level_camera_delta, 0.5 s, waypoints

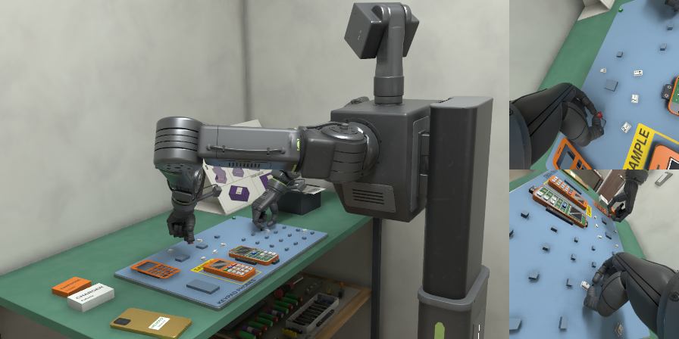R 15 526 1457, 0 100 0, -87 0 -49, 2, tips 15 29 91, 15 51 92, 5 36 63, -8 34 56, -18 33 50. L -190 497 1273, 10 97 -22, 43 -25 -87, 0, tips 15 -30 91, 16 -47 91, 5 -36 58, -8 -34 52, -18 -33 48. Base. Camera 545, -1 23 97, 100 3 0

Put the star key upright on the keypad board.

R501500500500500500499t500500499i500499499m500500499r500500500l501500499 L560500500498603499500t499499500i500502500m500500500r500500500l501500501 B500500500
